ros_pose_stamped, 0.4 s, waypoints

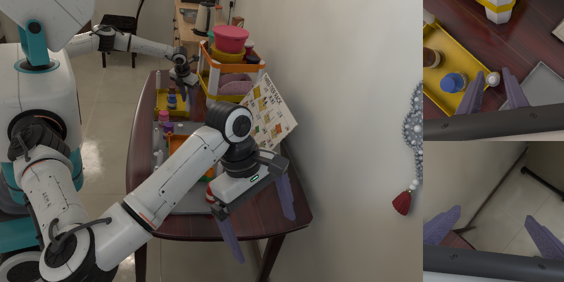R 427 -546 1110, 33 -26 -91, -94 -22 -27, 128. L 662 396 864, 30 17 -94, 51 -86 0, 36. Base. Camera 94 -864 1626, 41 71 -58, 90 -42 12
right_pose: {position: {x: 0.4268, y: -0.5458, z: 1.1097}, orientation: {x: -0.752, y: 0.623, z: -0.216, w: 0.003}}
right_gripper: {position: 0.1280}
left_pose: {position: {x: 0.6616, y: 0.3963, z: 0.8645}, orientation: {x: -0.949, y: -0.261, z: -0.169, w: 0.045}}
left_gripper: {position: 0.0358}
base: {forward: 0.0000, left: 0.0000, turn_left: 0.000}

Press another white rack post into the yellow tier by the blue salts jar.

right_pose: {position: {x: 0.4268, y: -0.5456, z: 1.1101}, orientation: {x: -0.756, y: 0.618, z: -0.215, w: 0.003}}
left_pose: {position: {x: 0.6596, y: 0.3969, z: 0.8973}, orientation: {x: -0.951, y: -0.256, z: -0.169, w: 0.046}}
base: {forward: 0.0002, left: 0.0000, turn_left: 0.000}
